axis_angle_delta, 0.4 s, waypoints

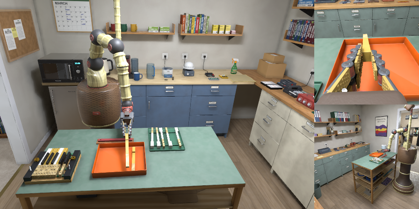R 611 265 129, 95 1 -30, 1 -100 0, 17. Base. Camera 1715 333 853, -90 10 -42, 10 99 2

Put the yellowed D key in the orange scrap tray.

position: 0.2 0.2 -3.9; rotation: 0.01 0.99 -0.13 4.3; gripper: 1.1
base: 0.0 0.0 0.0
